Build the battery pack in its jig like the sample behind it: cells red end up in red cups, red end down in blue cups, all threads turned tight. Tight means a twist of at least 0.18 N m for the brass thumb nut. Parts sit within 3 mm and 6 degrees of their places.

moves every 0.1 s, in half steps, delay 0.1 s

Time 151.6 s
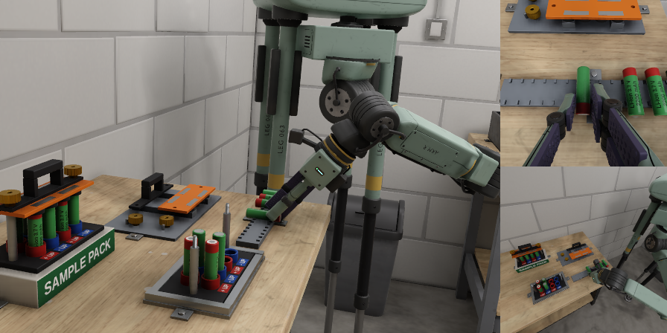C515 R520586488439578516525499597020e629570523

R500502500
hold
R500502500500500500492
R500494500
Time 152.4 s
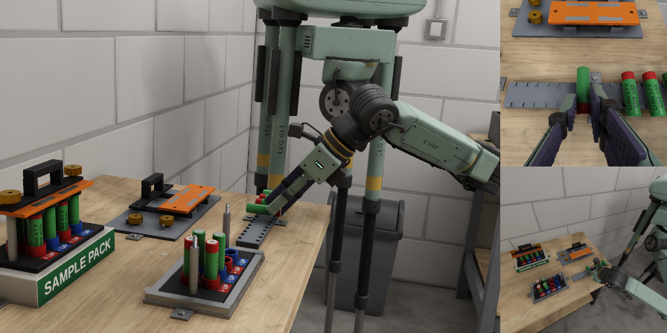C515 R519581488440579516525500597017e628566521

R470426432471516452500
R459432410462520438500
R450436399454524427500
R446440391449526421500
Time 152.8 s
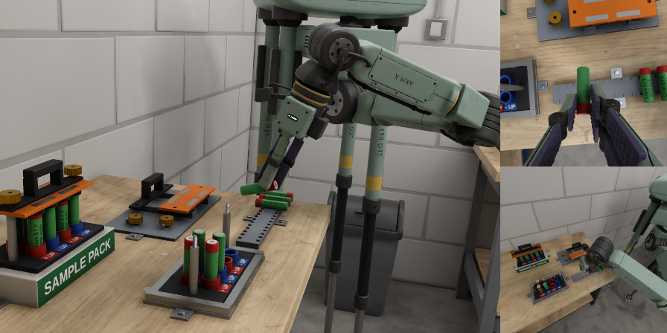C515 R514566474471596504538507592017e610536504

R443442389447528419500
R448448395449526421500
R452454401451524423500
R459472416456522434500
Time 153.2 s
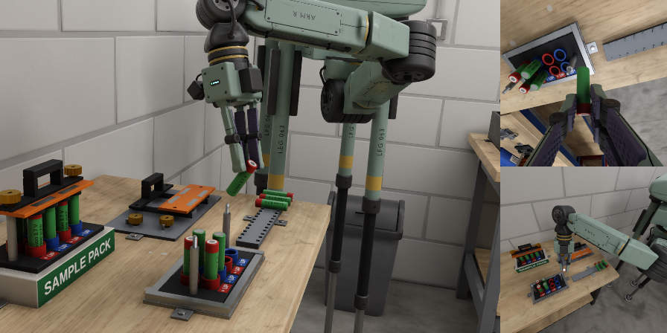C515 R502553451527591470561508579017e569509499

R468500434465518450500
R483536457478512467500
R495566478491506484500
R499584490498504494500
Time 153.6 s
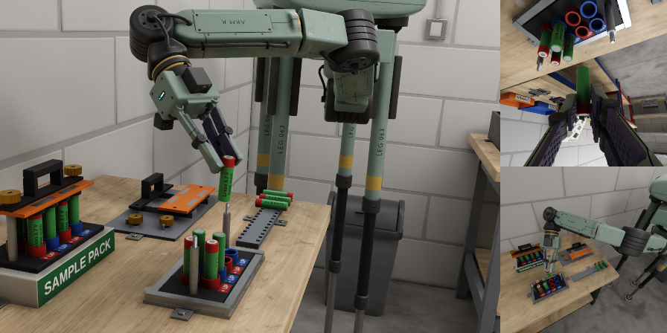C515 R494552437552566446572501570017e547509501

R502584496
R502570500
R502542500500500500500
R500520500
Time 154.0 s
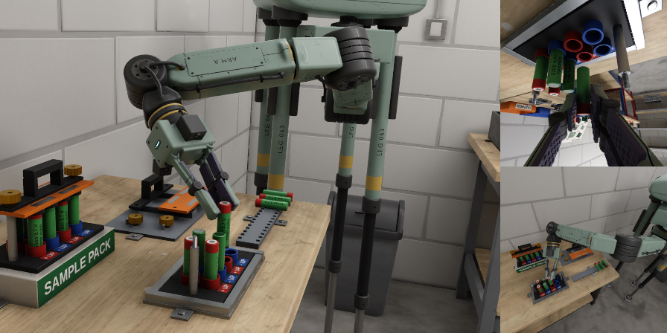C515 R494569436553563444573500569017e547516498

R500508502
hold
R500500500
hold
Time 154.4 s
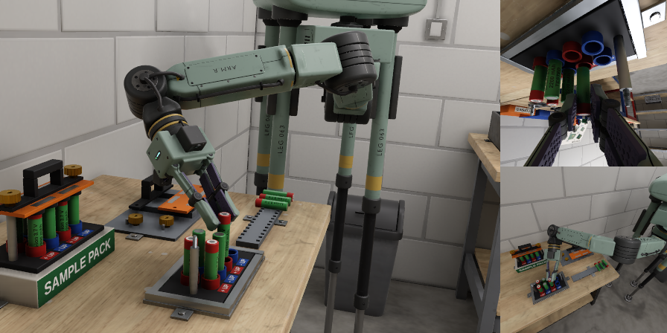C515 R494572436553563444573500569017e547517498

R500502500
R504506500500500498500
R504508500
R502508500
R500508500
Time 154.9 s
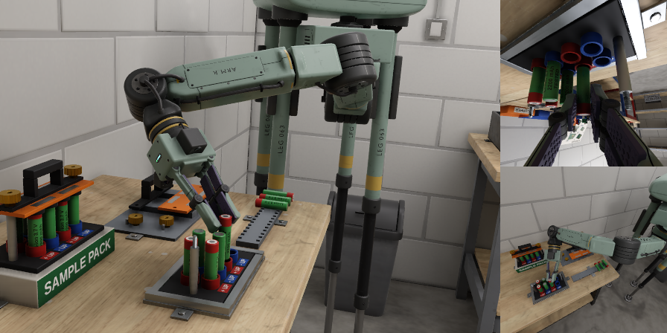C515 R495573436554563444573499569017e547518497

R500510500e502512496
R500510500
R500510500
R500508500
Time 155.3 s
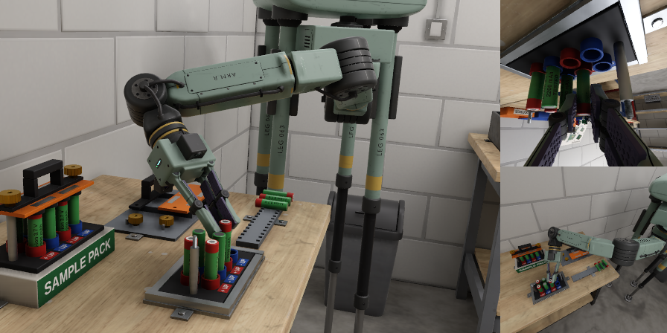C515 R495575436554563444573499569017e547520497

R500510500
hold
hold
hold
